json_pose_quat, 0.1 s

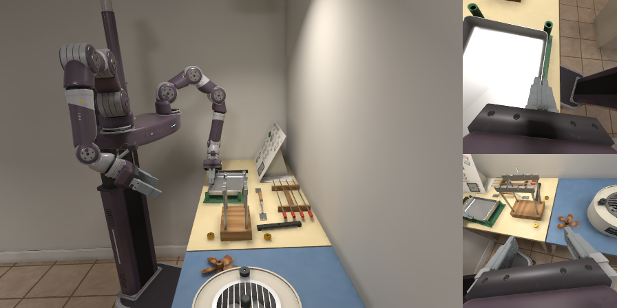R 331 -361 270, 58 49 -65, 64 -77 -1, 94. L 272 193 48, 15 -60 -78, -97 -23 0, 3. Base. Camera 866 -1042 631, -34 89 -30, 94 34 -5
{"right": {"position": [0.331, -0.361, 0.270], "rotation": [0.146, -0.854, -0.307, -0.395], "gripper": 0.094}, "left": {"position": [0.272, 0.193, 0.048], "rotation": [0.202, 0.742, -0.585, 0.260], "gripper": 0.003}, "base": [0.000, 0.000, 0.000]}

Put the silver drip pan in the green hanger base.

{"left": {"position": [0.270, 0.192, 0.044], "rotation": [0.195, 0.740, -0.587, 0.264], "gripper": 0.000}}
